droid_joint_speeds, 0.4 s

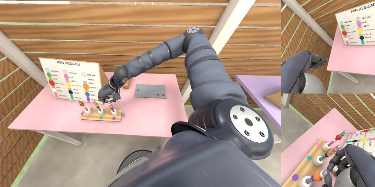R joints 101 42 -115 118 72 -36 28, 462 -58 159, 0 0 -100, 53 85 0, 1, tips 17 35 106, 18 57 107, 7 44 64, -10 41 57, -21 41 52. L joints 102 76 -59 115 87 -98 38, 445 354 441, 0 0 -100, -100 0 0, 96, tips 15 12 123, 21 -106 124, 4 -106 125, -13 -107 122, -28 -104 102. Torso joints 718. Base. Head -34 52. Camera 113 -42 622, 51 -35 -79, -56 -83 0

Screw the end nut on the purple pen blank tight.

[-0.22, -0.21, 0.26, 0.29, -0.91, -1.20, 2.10, 1.00, 0.000, 0.000, 0.000, 0.000, 0.000, 0.000, 0.000, 0.000, 0.000, -0.002, 0.002, -0.003, 0.000, 0.000, 0.000, 0.00, 0.00, 0.00, -0.01, 0.00, 0.00, -0.01, 0.00, 0.000, 0.000, 0.000, 0.000, 0.000, 0.000, 0.000, 0.000, 0.000, 0.000, 0.000, 0.000, 0.000, 0.000, 0.000, -0.001, 0.000, 0.000, 0.000, 0.00, 0.00]
